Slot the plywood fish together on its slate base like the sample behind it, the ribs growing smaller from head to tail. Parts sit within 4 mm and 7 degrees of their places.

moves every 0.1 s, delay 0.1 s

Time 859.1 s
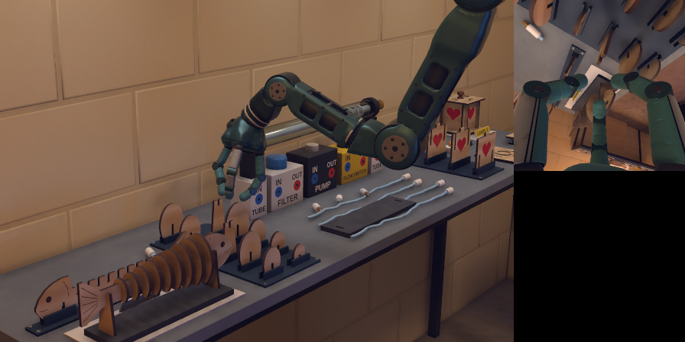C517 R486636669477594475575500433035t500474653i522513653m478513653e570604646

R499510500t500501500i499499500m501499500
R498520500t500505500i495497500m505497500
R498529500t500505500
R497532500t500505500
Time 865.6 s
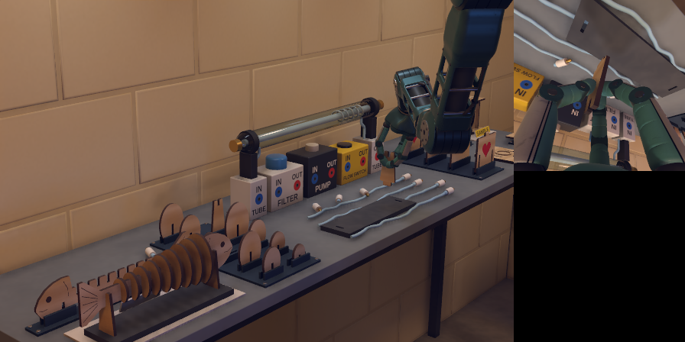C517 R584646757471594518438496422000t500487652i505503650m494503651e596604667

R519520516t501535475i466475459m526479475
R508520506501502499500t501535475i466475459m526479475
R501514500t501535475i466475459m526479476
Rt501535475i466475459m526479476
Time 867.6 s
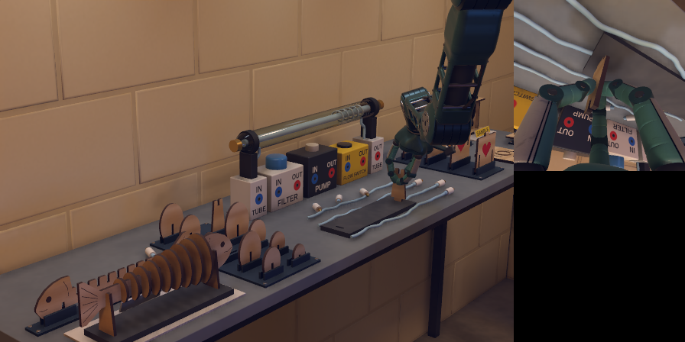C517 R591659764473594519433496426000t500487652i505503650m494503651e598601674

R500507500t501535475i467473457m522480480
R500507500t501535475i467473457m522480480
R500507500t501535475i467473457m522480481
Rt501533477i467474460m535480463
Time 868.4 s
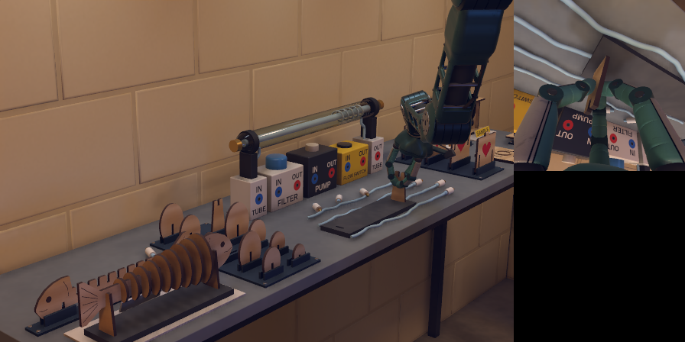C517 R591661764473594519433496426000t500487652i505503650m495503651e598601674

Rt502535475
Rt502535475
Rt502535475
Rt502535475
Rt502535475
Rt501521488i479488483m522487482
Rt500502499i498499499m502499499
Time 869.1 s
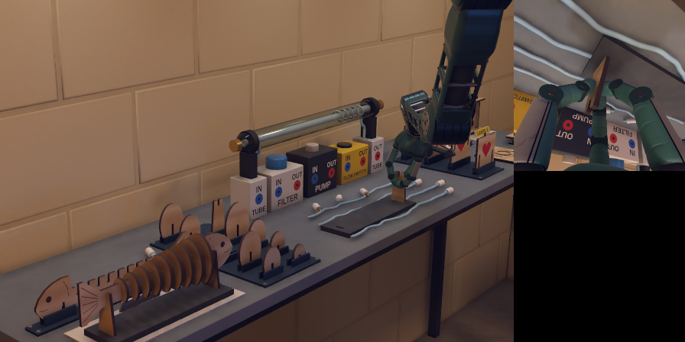C517 R591661764473594519433496426000t500487652i505503650m495503651e598601674

Rt500499500i501500500m499500500
Rt500499500i501501500m499501500
Rt500499499i501501499m499501499
Rt500499499i502501499m499501499
Rt500494499i508504500m492505500
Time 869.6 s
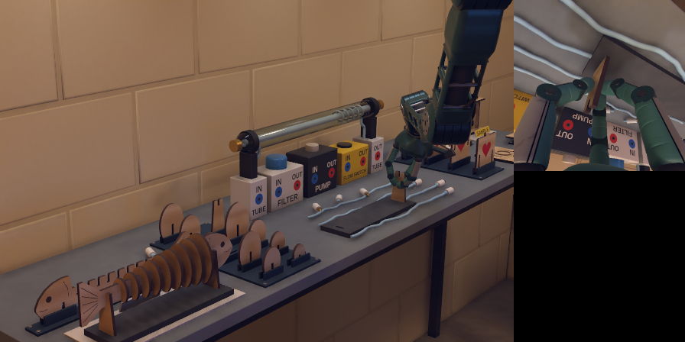C517 R591661764473594519433496426006t500484653i507504651m492504652e598601674

Ri510506502m490506501
Rt500496500i508505502
Rt500501500i504502502m496502501
hold
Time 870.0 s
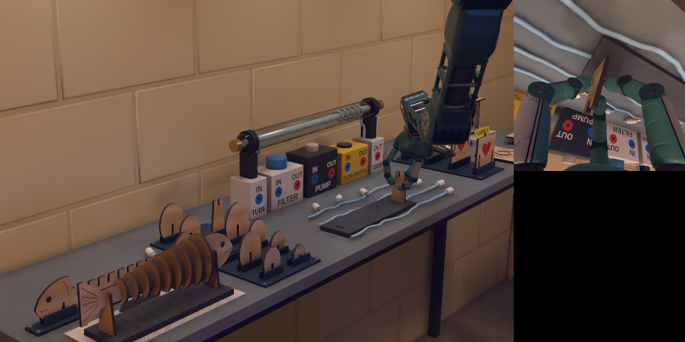C517 R591661764473594519433496426024t500478652i516509652m483510652e598601674

hold
hold
hold
R500490500
R500479500
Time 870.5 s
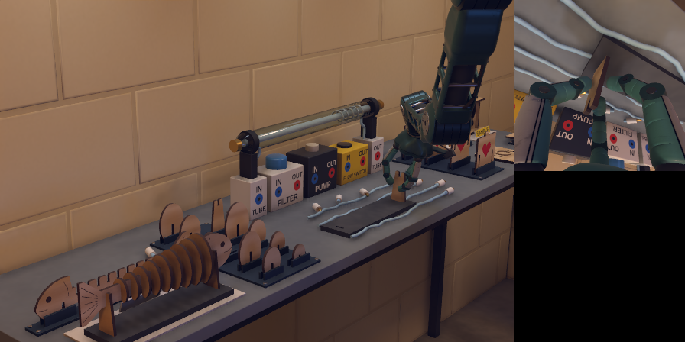C517 R591661764473594519433496426023t500480652i517510653m483510652e598601674

R498470499
R495469495
R483476483499497500500
R471487471499494499500
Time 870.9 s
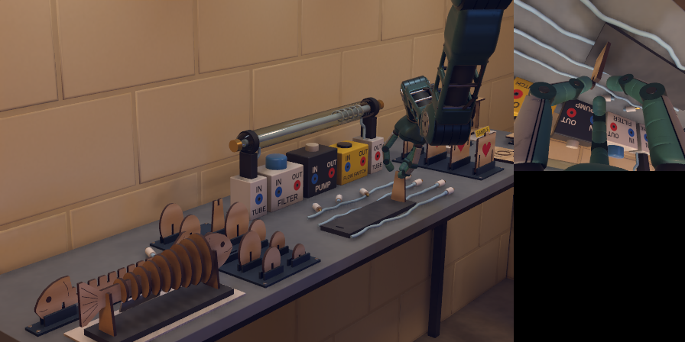C517 R590649763473594520433497426023t500480652i517510653m483510652e597602672

R463495463498489498500
R461497462498485497500
R462498463498482497500
R463499464498481497500
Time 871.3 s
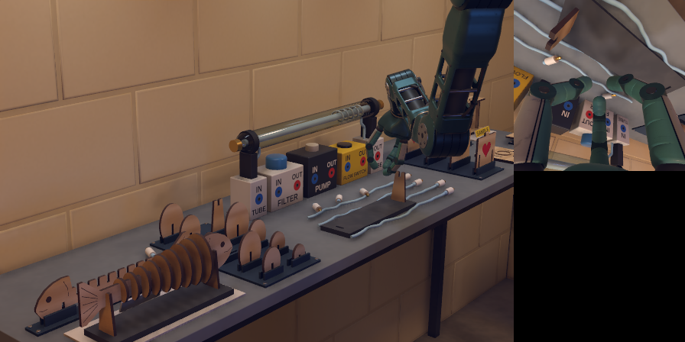C517 R576647750474595514444497417023t500480652i517510653m483510652e594605663

R464498465498481497500
R464498466499481497500
R464498465499481497500
R463498464499482496500
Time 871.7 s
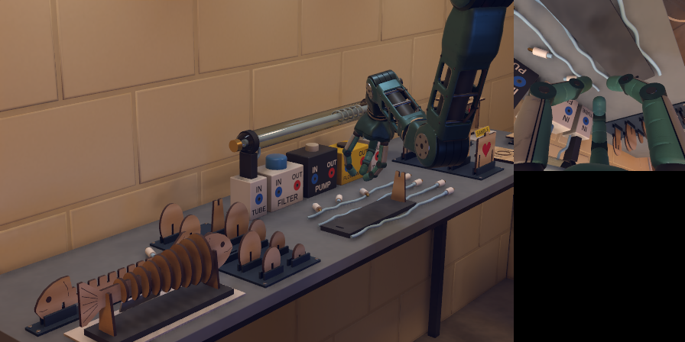C517 R561646735476597506468498405023t500480652i517510653m483510652e591608655

R463497464499482496500
R464498465499481496500
R464498465500481497500
R463498465500481497500
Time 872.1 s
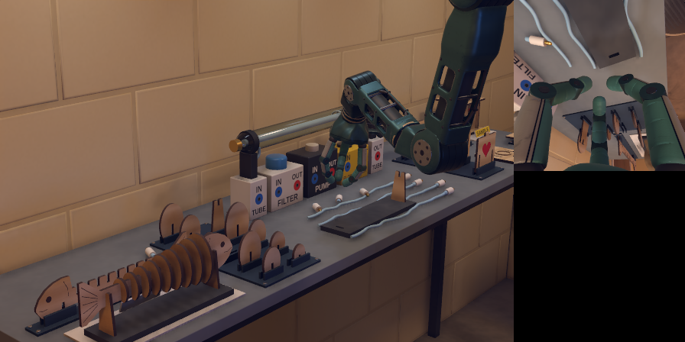C517 R544645718483598498498498400023t500480652i517510653m483510652e589609649

R463498464500481497500
R463498465501481497500
R462498466501482497500
R459498470501482497500
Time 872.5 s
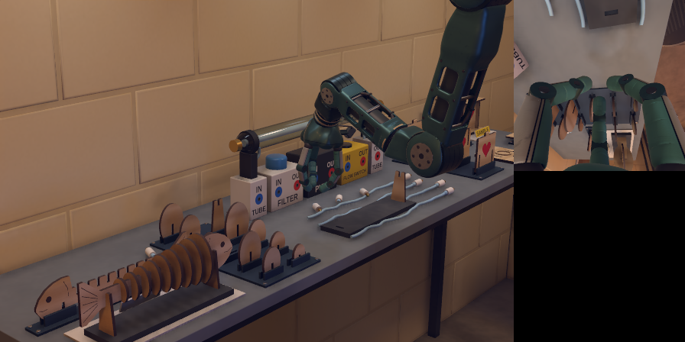C517 R531644705488599496522499402023t500480652i517510653m483510652e586609646

R455498477501481497500
R452498485502481497500
R450498495502481497500
R449498504502481497500
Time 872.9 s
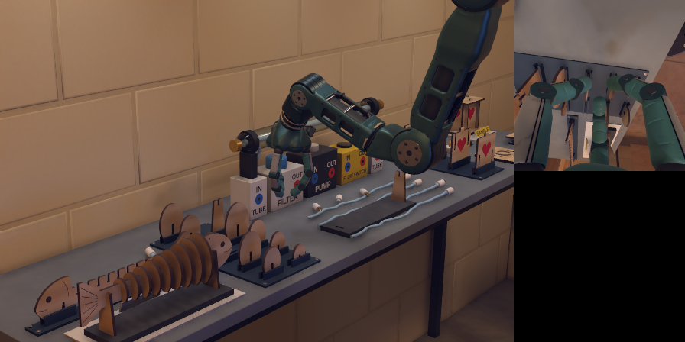C517 R510644694495600496550499413023t500480652i517510653m483510652e573605649

R449497512502482498500
R450498518502483499500
R451498521502487499500
R454500521502491499500
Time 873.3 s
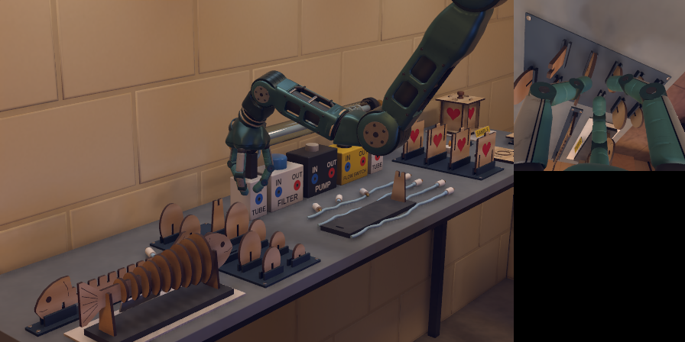C517 R489643700500600498570499429023t500480652i517510653m483510652e556595658

R468507515502495500500
R484514508501498501500
R496512503
R500505501
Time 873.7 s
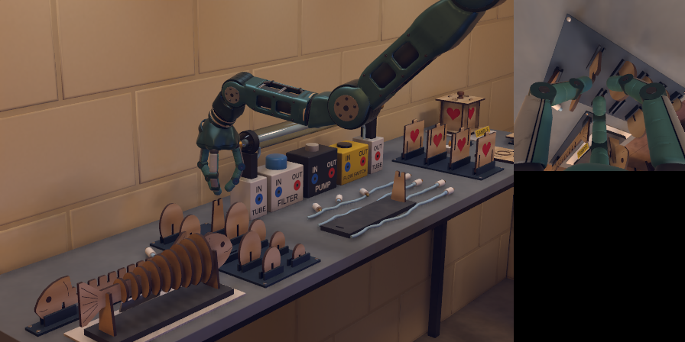C517 R477646705501600500575499434023t500480652i517510653m483510652e548587662

hold
hold
R500506500
R500513500
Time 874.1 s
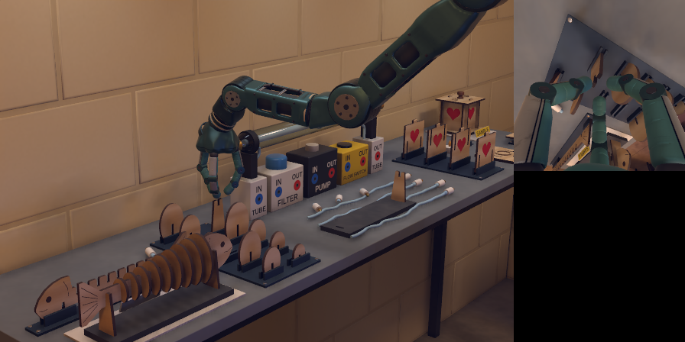C517 R477647705500600500575500433023t500480652i517510653m483510652e548588661

R500516500
R500515500
R500515500
R500515500t500502500i497498500m502499500
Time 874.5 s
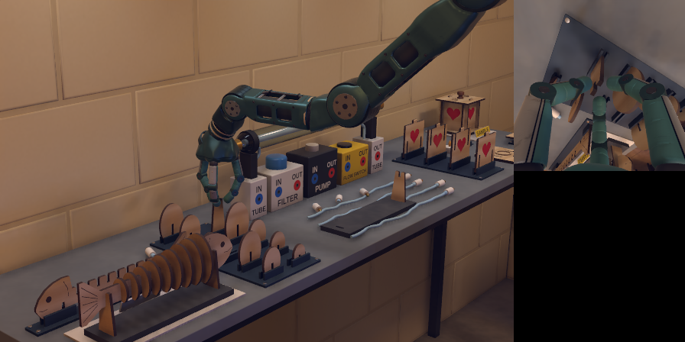C517 R477653705500600500574500433023t500480652i517510653m483510652e548587662

R500515500t500504500i495497500m504498500
R500513500t500504500
R500508500t500504500i495497500m504498500
Rt500504500i495497500m504498500
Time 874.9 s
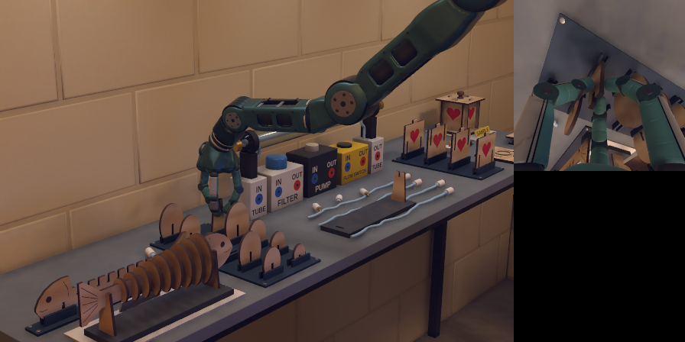C517 R477659705500600500574500433016t500484652i513508653m486508652e547586662

Rt500504500i495497500m504498500
Rt500499500i499499499m504497500
Rt500499500i500500499m505497500
Rm505497499
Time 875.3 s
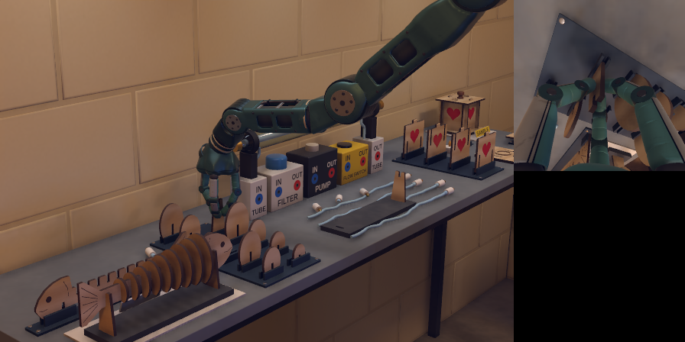C517 R477659705500600500574500433009t500485653i510506653m490506653e547586662

Rm505497500
Rt500507497i492495496m508495495
Rt500520489i477487484m522487483
Rt500531479i466480469m533481467
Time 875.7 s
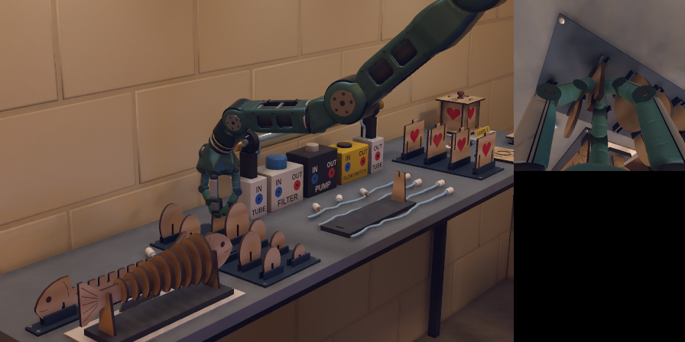C517 R477659705500600500574500433006t500485653i509505652m493504653e547586662

R500498500t500533477i465480465m535480463
R500490500
R500479500m535480463
R500470500t500531478
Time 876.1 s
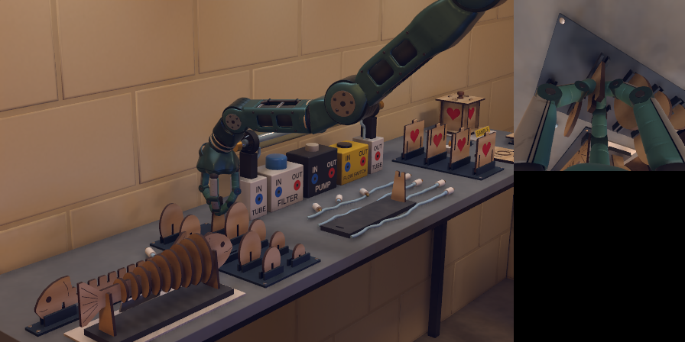C517 R477658705500600500575500433000t500487652i505503650m495503651e547586662

R500466500
R500465500
R500465500500501500500
R503464497500503500500
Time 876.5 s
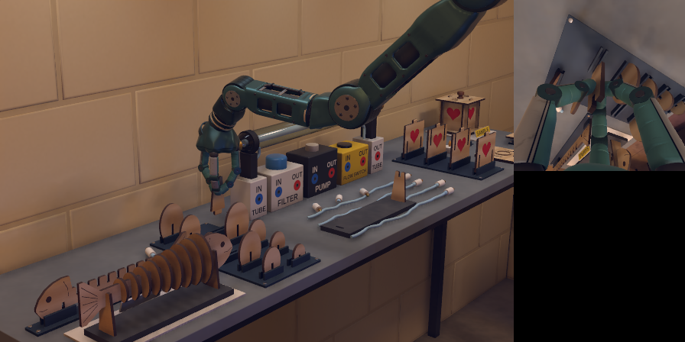C517 R477645705500600500574500433000t500487651i505503650m495503651e548588661

R508465493500507499500
R517476487499512499500
R525489482499517500500
R530500482499519500500
